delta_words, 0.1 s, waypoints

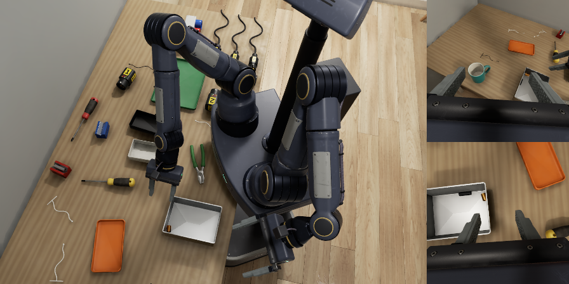R -133 1144 423, -15 87 -47, -97 -3 25, 59. L 109 931 198, -80 58 -16, -19 1 98, 110. Base. Camera 1290, 3 88 48, 100 -4 0

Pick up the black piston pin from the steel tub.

R right 28 down 3 near 15 tipaway 1 ccw 1 tipright 1 L right 0 tipaway 0 B500500500
